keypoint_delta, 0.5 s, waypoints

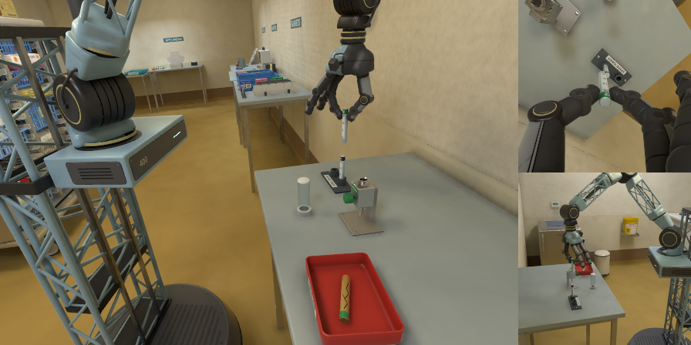R 223 212 788, -4 100 4, -72 -6 70, 10, tips 0 -18 175, 30 101 174, 0 15 178, -30 100 174. Camera 462, -4 43 90, 100 8 0

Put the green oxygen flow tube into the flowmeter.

R503493387492500507505501493t500509496i500494503m500486494r500498501
